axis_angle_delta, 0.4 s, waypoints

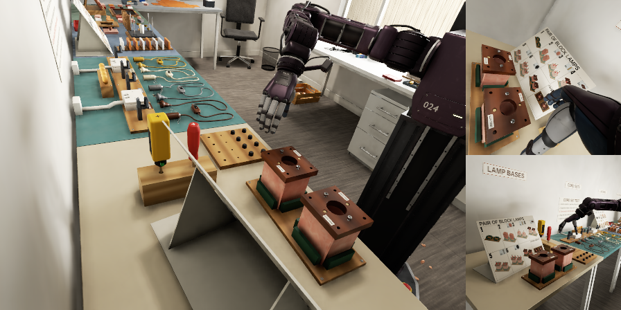R 473 -246 210, 0 0 -100, 92 38 0, 81, tips 13 -11 103, 18 89 104, 3 90 105, -11 90 102, -23 87 86. Base. Camera 974 119 519, -58 -58 -57, -76 65 10

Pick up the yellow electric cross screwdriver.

position: 0.0 0.0 0.0; thumb: 0.0 0.1 0.0; index: 0.0 0.0 0.1; middle: 0.0 0.0 0.0; ring: 0.0 0.0 0.0; little: 0.0 0.0 0.0
base: -0.5 -9.2 6.4
